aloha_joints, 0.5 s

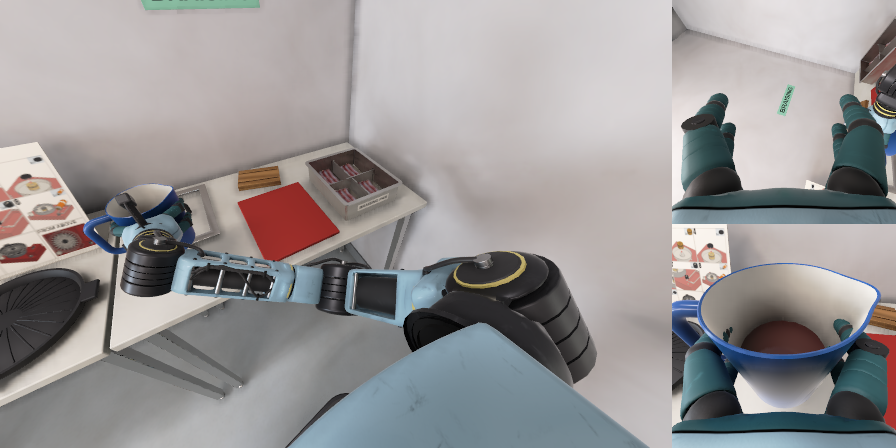R joints 42 -3 -49 90 -26 -75 142, 638 24 184, 95 -4 -32, -4 -100 0, 104, tips 18 -60 132, 19 60 132, -19 58 133, -19 -57 132. L joints 24 34 25 128 112 -65 -8, 412 206 455, 42 -88 22, -9 -29 -95, 112, tips 19 66 131, 19 -66 131, -19 -66 131, -19 66 131. Torso joints 684. Base. Camera 116 -50 535, 52 -46 -72, -65 -76 0
[0.423, 0.600, 0.435, 2.233, 1.951, -1.134, -0.134, 1.00, 0.019, 0.066, 0.131, 0.019, -0.066, 0.131, -0.019, -0.066, 0.131, -0.019, 0.066, 0.131, 0.731, -0.054, -0.848, 1.575, -0.459, -1.304, 2.486, 0.93, 0.018, -0.060, 0.132, 0.019, 0.060, 0.132, -0.019, 0.058, 0.133, -0.019, -0.057, 0.132, 0.684, 0.000, 0.000, 0.000]

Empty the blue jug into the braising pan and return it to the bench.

[0.421, 0.599, 0.439, 2.234, 1.952, -1.135, -0.133, 1.00, 0.019, 0.066, 0.131, 0.019, -0.066, 0.131, -0.019, -0.066, 0.131, -0.019, 0.066, 0.131, 0.638, 0.202, -0.706, 1.844, -0.322, -1.305, 2.383, 0.79, 0.019, -0.036, 0.136, 0.019, 0.016, 0.133, -0.019, 0.016, 0.133, -0.019, -0.016, 0.133, 0.684, 0.000, 0.000, 0.000]
